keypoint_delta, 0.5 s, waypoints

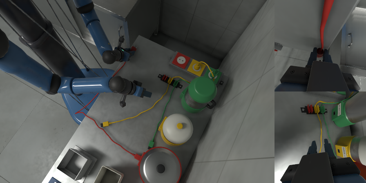R 13 1073 364, 61 79 6, 71 -52 -47, 28. L -81 1151 667, 46 70 54, -80 7 59, 24. Base. Camera 1174, -3 94 33, 100 4 0

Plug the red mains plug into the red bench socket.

R500500500 L519470489513499491488501509
